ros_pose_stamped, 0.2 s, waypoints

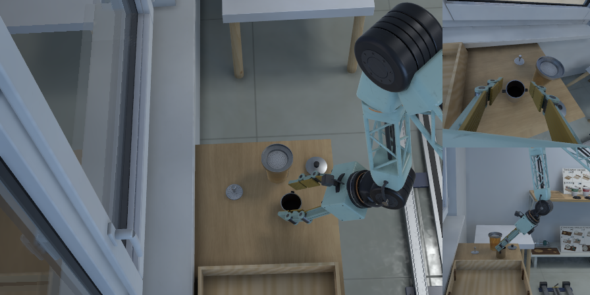R 576 -435 80, 64 -23 -73, -34 -94 0, 80. Camera 646 343 1870, 6 -46 -88, -100 1 -7
pose: {position: {x: 0.5763, y: -0.4347, z: 0.0804}, orientation: {x: 0.916, y: -0.163, z: 0.361, w: 0.063}}
gripper: {position: 0.0800}

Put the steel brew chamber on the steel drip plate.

pose: {position: {x: 0.5765, y: -0.4347, z: 0.0804}, orientation: {x: 0.917, y: -0.158, z: 0.362, w: 0.060}}
gripper: {position: 0.0440}
